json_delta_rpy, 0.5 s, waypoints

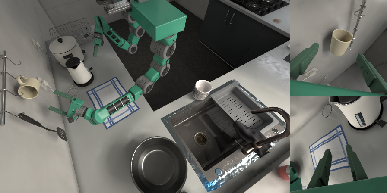R 387 -121 248, 56 32 -76, -5 -91 -42, 34. L 688 238 359, 65 -59 48, -70 -21 69, 96. Base. Camera 401 816 975, -21 -48 -85, -88 48 -6

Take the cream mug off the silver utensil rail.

{"right": {"position": {"x": 0.4, "y": -0.2, "z": 0.3}}, "left": {"position": {"x": 75.5, "y": -90.9, "z": 60.4}, "rotation": {"roll": -1.4, "pitch": 0.1, "yaw": 0.4}}}
